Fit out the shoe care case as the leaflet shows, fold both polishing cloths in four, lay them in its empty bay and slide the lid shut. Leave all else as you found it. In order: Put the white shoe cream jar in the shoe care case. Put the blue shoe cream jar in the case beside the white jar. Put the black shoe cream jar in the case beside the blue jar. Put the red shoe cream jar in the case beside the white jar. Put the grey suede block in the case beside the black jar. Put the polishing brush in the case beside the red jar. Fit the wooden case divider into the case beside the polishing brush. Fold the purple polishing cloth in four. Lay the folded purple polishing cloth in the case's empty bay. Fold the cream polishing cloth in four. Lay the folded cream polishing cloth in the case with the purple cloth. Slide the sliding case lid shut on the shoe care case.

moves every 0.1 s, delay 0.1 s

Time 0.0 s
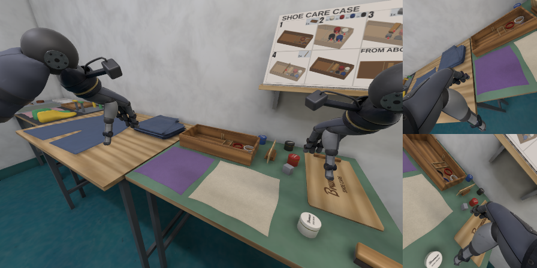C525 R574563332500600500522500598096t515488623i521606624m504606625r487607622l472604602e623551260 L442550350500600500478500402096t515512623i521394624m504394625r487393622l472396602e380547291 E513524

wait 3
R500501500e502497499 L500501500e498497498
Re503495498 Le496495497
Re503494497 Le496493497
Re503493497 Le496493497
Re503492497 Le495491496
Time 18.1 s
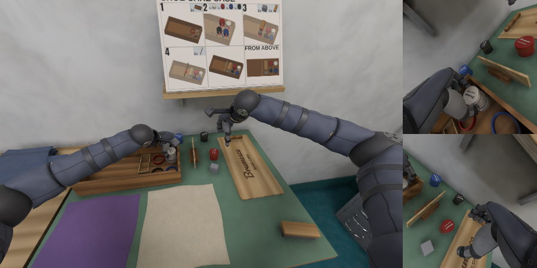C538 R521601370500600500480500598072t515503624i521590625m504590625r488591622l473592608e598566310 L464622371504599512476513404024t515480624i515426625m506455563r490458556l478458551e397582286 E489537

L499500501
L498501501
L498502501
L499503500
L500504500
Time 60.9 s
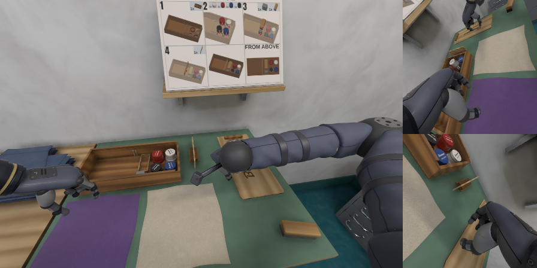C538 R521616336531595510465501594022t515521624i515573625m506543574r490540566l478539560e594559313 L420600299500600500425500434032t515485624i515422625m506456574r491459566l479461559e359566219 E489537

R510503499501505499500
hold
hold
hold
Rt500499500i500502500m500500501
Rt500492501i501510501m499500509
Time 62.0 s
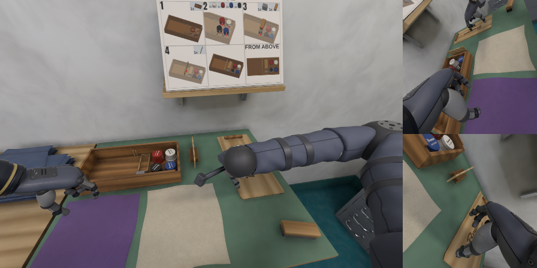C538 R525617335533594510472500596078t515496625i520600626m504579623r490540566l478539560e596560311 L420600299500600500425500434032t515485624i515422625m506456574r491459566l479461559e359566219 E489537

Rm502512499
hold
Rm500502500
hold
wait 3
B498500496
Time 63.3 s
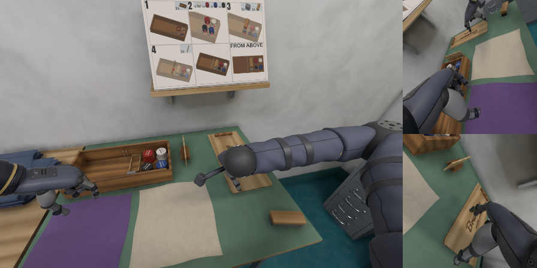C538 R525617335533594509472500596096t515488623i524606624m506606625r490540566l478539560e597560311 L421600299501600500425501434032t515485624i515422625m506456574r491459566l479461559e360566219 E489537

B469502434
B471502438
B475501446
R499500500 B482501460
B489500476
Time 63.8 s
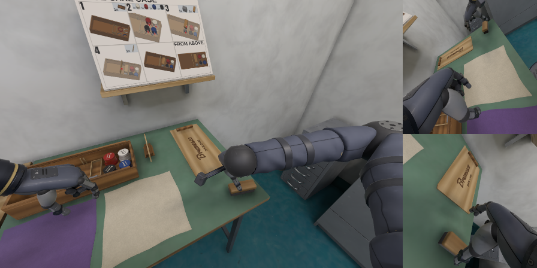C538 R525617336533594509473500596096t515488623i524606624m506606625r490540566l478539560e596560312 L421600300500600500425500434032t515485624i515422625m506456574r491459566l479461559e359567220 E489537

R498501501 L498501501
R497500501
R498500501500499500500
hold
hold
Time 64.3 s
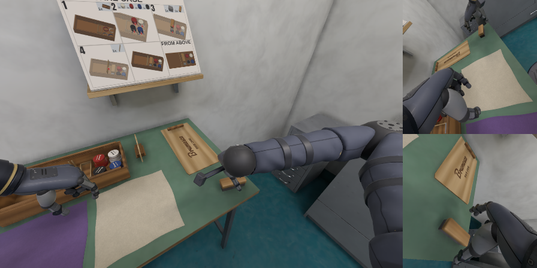C538 R525617335533594509472500596096t515488623i524606624m506606625r490540566l478539560e597560311 L421600299500600500425500434032t515485624i515422625m506456574r491459566l479461559e360566219 E489537

hold
hold
hold
hold
hold
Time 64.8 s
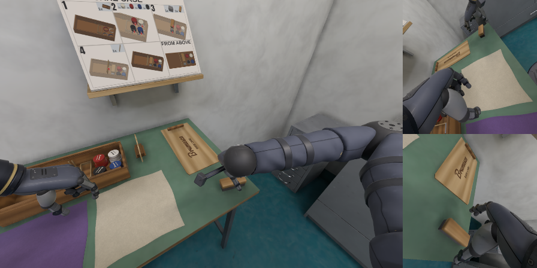C538 R525617335533594510472500596096t515488623i524606624m506606625r490540566l478539560e596560311 L420600299500600500425500434032t515485624i515422625m506456574r491459566l479461559e359566219 E489537

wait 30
R500502500t500512501i500488501m500492500
R500505500t500517501i500484501m500487500
R500506500t500515501i500486501m500487500
R500505500t500506500i500495500m500488500
R500505500t500504500i500495500m500495500
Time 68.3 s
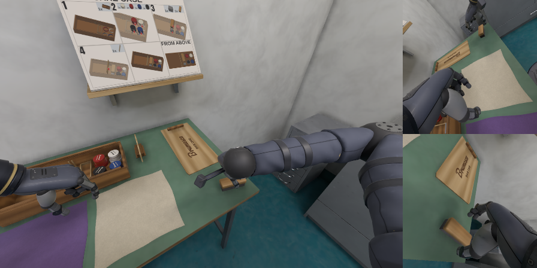C538 R525619335533594510472500596073t515504624i524590625m506593625r490540566l478539560e596561311 L420600299500600500425500434032t515485624i515422625m506456574r491459566l479461559e359566219 E489537

R500506500500501500500m500495500
R500510500t500508500m500498500r500500499
R500515500t500503500i500497500m500497500r500501500
R500519500t500505500i500495500m500495500
R500519500t500504500i500495500
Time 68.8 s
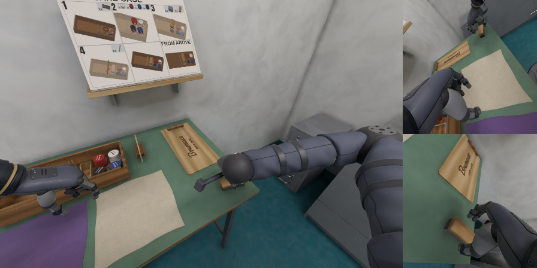C538 R525624336533594509473500596061t515510624i524585625m506586625r490540566l478539560e596564312 L420600299500600500425500434032t515485624i515422625m506456574r491459566l479461559e359566219 E489537

R500512500i500495500m500495500
Rt500503500i500496500m500495500
Rt500506500i500497500m500497500r500500499l500500499
Rt500502500i500497500m500497500r500499500l501500500
Rt500509500i500490500m500490500
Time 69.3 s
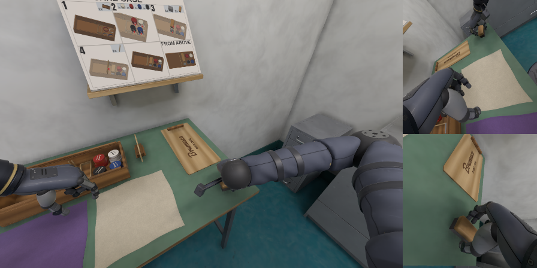C538 R525628336533594509473500596047t515516624i524578625m506579625r490541566l478539559e595567312 L420600299500600500425500434032t515485624i515422625m506456574r491459566l479461559e359566219 E489537

Rt500502500i500498500m500498500
Rt500511498i499495499m500495499r500501498l500501498
Rt500503500i500495500m500495500r500501500l500501500
Rt500503500i500496500m500496500l500500501
Rt500501500i500501500m501500500r500500501
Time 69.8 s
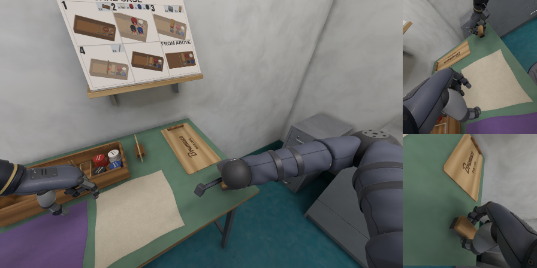C538 R525628336533594509473500596034t515523624i524571625m506571625r490541566l479540559e595566312 L420600299500600500425500434032t515485624i515422625m506456574r491459566l479461559e359566219 E489537

Rt501512498i499498499m500498499r500500498l500500499
Rt502520495i499493498m500494497r500500497l500500497
Rt502521494i499490498m499491497r500500497l501500497
Rt501521494i499488498m500488497r500500497l501501497
Rr500500497
Rt501520494r500500497l500500498
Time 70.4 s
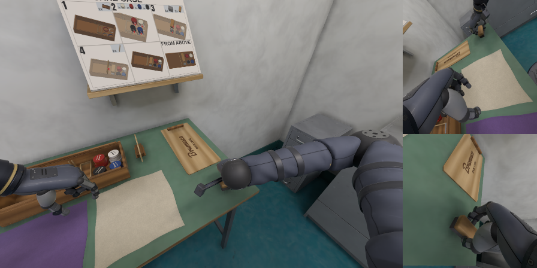C538 R525628336533594509473500596031t516526624i523572625m506572625r490541563l479540556e595566312 L420600299500600500425500434032t515485624i515422625m506456574r491459566l479461559e359566219 E489537

Rr500500497l500500498
hold
R500498500r500501497l500501498
R500486500
R500472500e502483499 Le500501500
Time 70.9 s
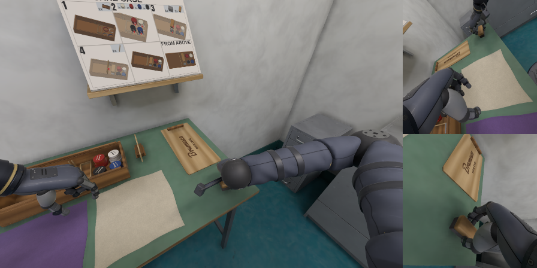C538 R525628335533594509473500596031t516525624i523571625m507571625r490541558l479541553e595566312 L420600299500600500425500434032t515485624i515422625m506456574r491459566l479461559e359566219 E489537

R500465500i499489497r499501498l500501498e502479499
R500466499e502482498 Le500499500
R500479499
hold
R500498501
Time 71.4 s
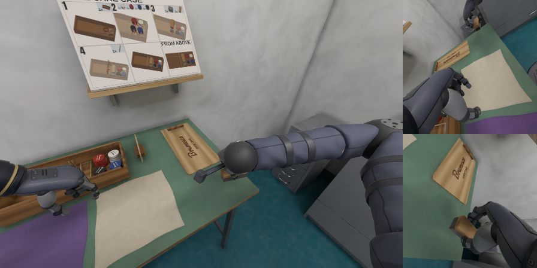C538 R525613335533594509473500596031t515525624i524571625m507571625r490542556l478542551e596559311 L420600299500600500425500434032t515485624i515422625m506456574r491459566l479461559e359566219 E489537

hold
B501500501
B504500509
B512500525
R498501501 B520501543
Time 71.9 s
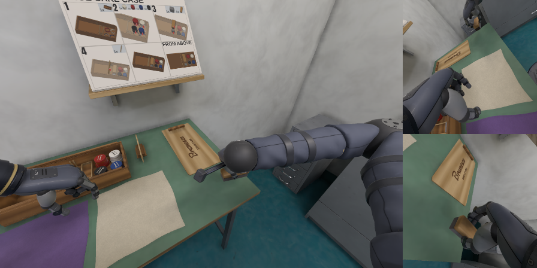C538 R525613336533594509473500596031t515525624i524571625m507571625r490542556l478542551e597559310 L420600300500600500425500434032t515485624i515422625m506456574r491459566l479461559e359567220 E488537

L498501501 B527501558
B531502568
B534502572
R499499500 L499500499 B533502570
Rt503521494m499489496r500501500 B529502562
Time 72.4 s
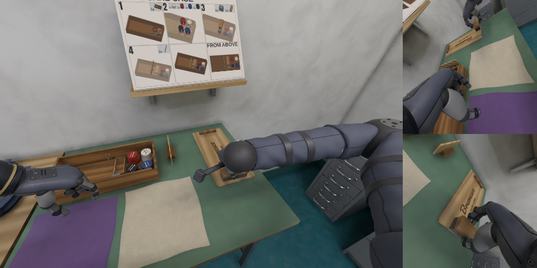C538 R524614336533594509473500596031t515525624i524571625m507571625r490542556l478542551e599559307 L420600299500600500425500434032t515485624i515422625m506456574r491459566l479461559e360566221 E489537

B524502552
R501499498 B517501536
L501499499 B508501517
R503499498
L503499499
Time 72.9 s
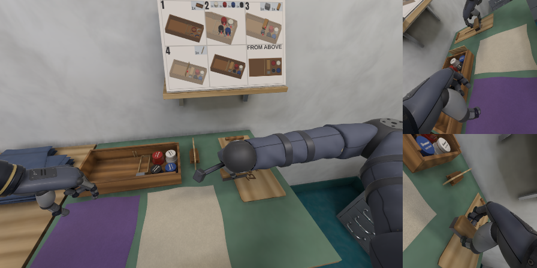C538 R525614335533594509473500596031t517525624i524571625m506571625r490543556l478542551e597558311 L420600299501600500425501434032t515485624i515422625m506456574r491459566l479461559e360566218 E489537

hold
L500500501
hold
hold
hold
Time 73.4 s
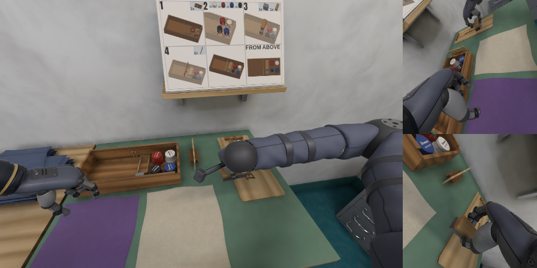C538 R525614335533594509473500596031t517525624i524571625m506571625r490543556l478542551e597559311 L420600299500600500425500434032t515485624i515422625m506456574r491459566l479461559e359566219 E489537

R494489501500497500500t501521494 B500500500
R483480504500493500500
R465482508500485500500
R450490511500478500500
R441494514500474500500e469494515
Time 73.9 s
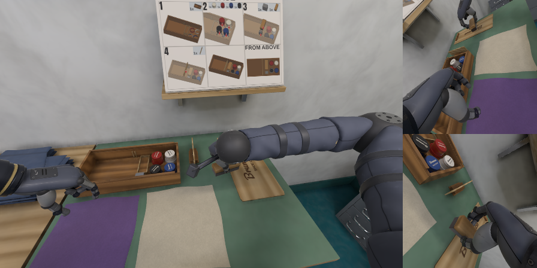C538 R514607338531594514458500591031t516525624i524571625m506571625r490543556l478542551e592556314 L420600300500600500425500434032t515485624i515422625m506456574r491459566l479461559e359567220 E489537

R439494515500473501500
R438493514501473501500
R438493514501473501500
R439494514500472501500e466498509
R439494515500472501500
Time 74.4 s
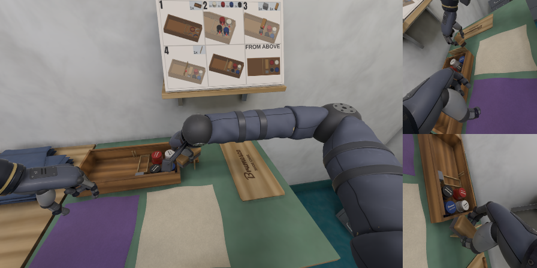C538 R482604346521594527420500560031t516525624i524571625m506571625r490543556l478542551e574554321 L420600300500600500425500434032t515485624i515422625m506456574r491459566l479461559e359566220 E489537

R439494516500472501500
R439497515500472501500
R442508515501472502500t500521494
R447521514501471502500
R457532512500473501500
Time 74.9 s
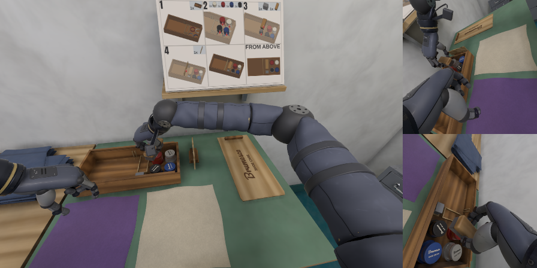C538 R450604354504594534401500513031t516525624i524571625m506571625r490543556l478542551e552557324 L420600300500600500425500434032t515485624i515422625m506456574r491459566l479461559e359566220 E489537

R467537509500478501500
R480537505500486501500e478526496
R491532503501493501500e489518497
R497518501501497501500
hold
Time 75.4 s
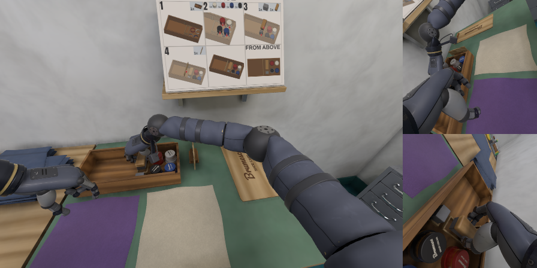C538 R436622358494594533401499485031t515525624i524571625m506571625r490543556l478542551e538571322 L420600300500600500425500434032t515485624i515422625m506456574r491459566l479461559e359567219 E489537

R500500500
hold
R501500500500500501500
R503499500502500505500
R504499499503501509500
R504500499504501510500
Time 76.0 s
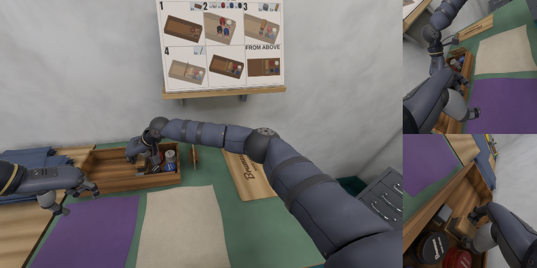C538 R437622358491593535401496484031t515525624i524571625m506571625r490543556l478542551e540572323 L421600300500600500425500434032t515485624i515422625m506456574r491459566l479461559e360567219 E489537

R504500499504500510500
R503501499503500507500
R501503499
R499504499
hold
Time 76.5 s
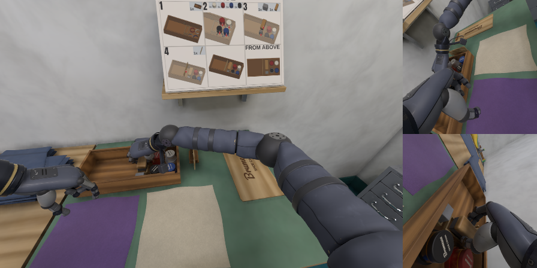C538 R437623358478589540403483485031t515525624i524571625m506571625r490543556l478542551e547577323 L420600300500600500425500434032t515485624i515422625m506456574r491459566l479461559e359567219 E489537

R501501499
R503501499
R503501498
R502501499499500499500
R500502500498500496500
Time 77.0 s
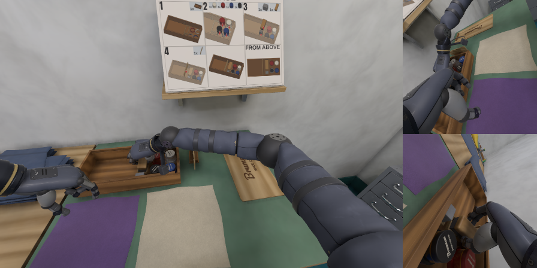C538 R438624357478589540403483485031t515525624i524571625m506571625r490543556l478542551e548577323 L420600300500600500425500434032t515485624i515422625m506456574r491459566l479461559e359567219 E489537

R499504500498500493500
R498505500498500492500
R497506501498500492500
R497506501498500493500
R498504501498500495500t503521494i499490498
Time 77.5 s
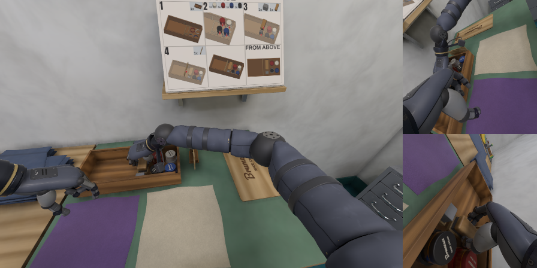C538 R437626357488592537401493485031t515525624i523571625m506571625r490543556l478542551e542575323 L420600300500600500425500434032t515485624i515422625m506456574r491459566l479461559e359567219 E489537

R499501500499500497500
hold
hold
Rt502516496i499492499m500492498
Rt501506499i500497500m500497499
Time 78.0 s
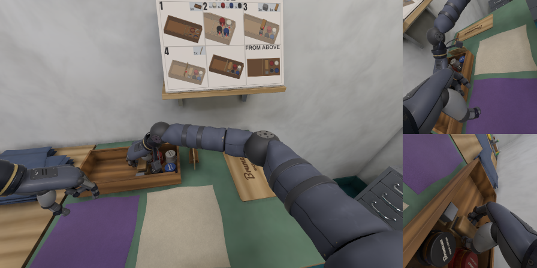C538 R437627358493593535401498485031t515525624i523571625m506571625r490543556l478542551e539574322 L420600300500600500425500434032t515485624i515422625m506456574r491459566l479461559e359567219 E489537

Rt500499500i500501500m500501500
Rt500498500i500502500m500502500
Rt500497500i500503500m500503500
Ri500503500
R500500500t500498500i500502500
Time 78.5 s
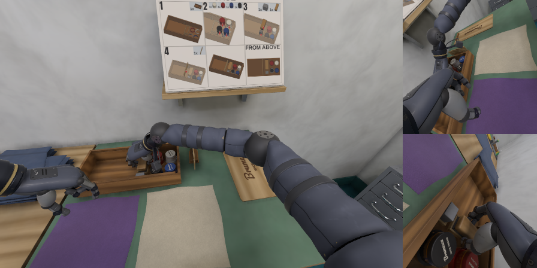C538 R437627357493593535401498485038t515522624i524574626m506575625r490543556l478542551e539574322 L420600300500600500425500434032t515485624i515422625m506456574r491459566l479461559e359567219 E489537

Rt500497500i500500499r500500503l500498504
R500497500i500499500r500499504l500499503
R500486500r500498507l501498506
R503473501r500499504l501500503e503483503
R517468504r500501503l500500503
R534472509500501500500t500504500i500496500m500496500r500499504l500499503
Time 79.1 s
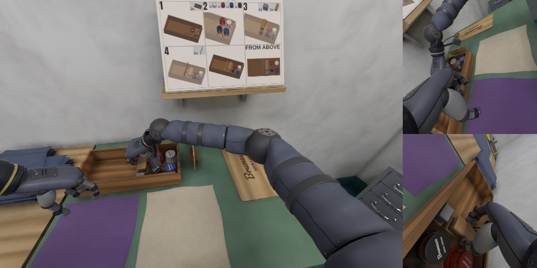C538 R437621358493593535401498485040t515519624i524574626m506575625r490541562l479540556e540571323 L420600299500600500425500434032t515485624i515422625m506456574r491459566l479461559e359566219 E489537

R548484513t501505499i500497499m500497499r500499503
R555495515499501500500t500502500i500497500m500497500e549497500
R557501516t501505499i500497499m500497499l501500500
R557500516499502499500t501512498i499493499m500494498r500500497l501501498
R556500515t500501500i500499500m500499500r500500501l501500500
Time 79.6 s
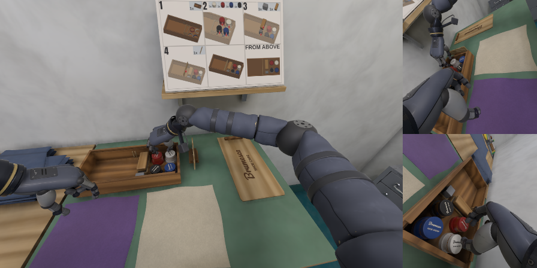C538 R461614364493593535401498487032t515523624i524570625m506571625r490540566l478539559e561567323 L420600300500600500425500434032t515485624i515422625m506456574r491459566l479461559e359566219 E489537

R555500514499501500500t499496501i500503501m500502501r500500501l500500501
R547500512499501500500e534500490
R536501510t500496501
R519500505
hold
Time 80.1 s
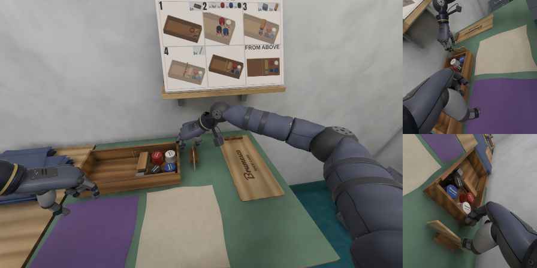C538 R487614371494594534401498489032t515524624i523571626m506571625r490540566l479539560e581569319 L420600300500600500425500434032t515485624i515422625m506456574r491459566l479461559e359567219 E489537

hold
hold
R503499488
R505500480
R503501497
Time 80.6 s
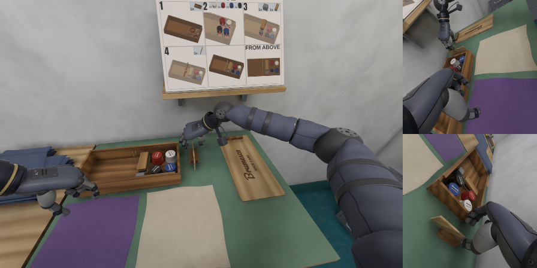C538 R489614369494594534401498489033t515523624i523571626m506571625r490540566l479539560e583569318 L420600299500600500425500434032t515485624i515422625m506456574r491459566l479461559e359567219 E489537

R499503520
R496511525
R497518516t500505500i500495500m500496500
R499521506t500506500m500495500
R501520501i500494500m500495500
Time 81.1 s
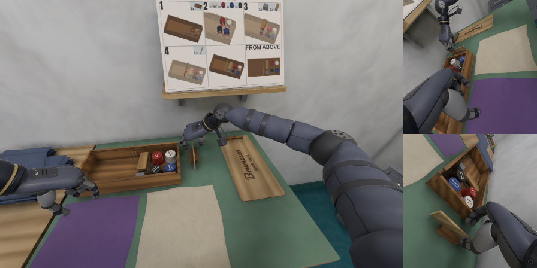C538 R489618374495594533401498489032t515524624i523570626m506570625r490540566l479539560e581572318 L421600299500600500425500434032t515485624i515422625m506456574r491459566l479461559e360566219 E489537

R501514500t500504500i500495500m500495500
R500505500500501500500t500503499i500498499m500499499e501497500
Rt501510497i500495498m500495498r500500498l500501498e500495501
Rt500503500i500495500m500496500r500499500l501500500
Ri500498501m500497501r500500501
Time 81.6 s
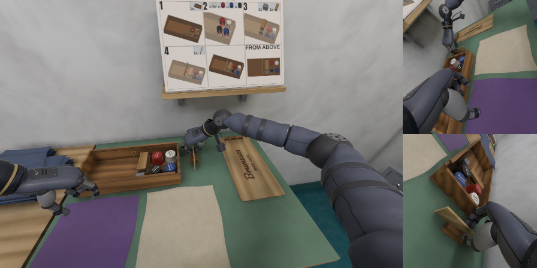C538 R489624375495594534401498490016t516532623i523562625m506564624r490540566l478539559e580574318 L420600299500600500425500434032t515485624i515422625m506456574r491459566l479461559e359567219 E489537

Rt499499502i500498501m500498502r500500501l500500501
Rt499502501i500495500m500496501
Rt500504500m500495500
Rt500506500i500494500m500494500
Rt500506500i500495500m500494500
